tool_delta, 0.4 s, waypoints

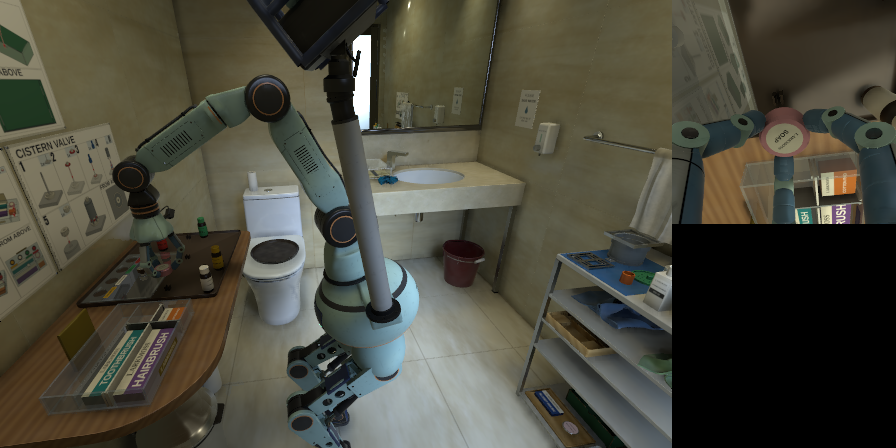R -465 435 716, 0 100 1, 83 0 -55, 36, tips 0 -25 146, 23 13 146, -23 13 146. Base. Camera 516, -1 41 91, 100 2 0

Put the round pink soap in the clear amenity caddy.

R426560494500499486486t500510496i487493494m513493494
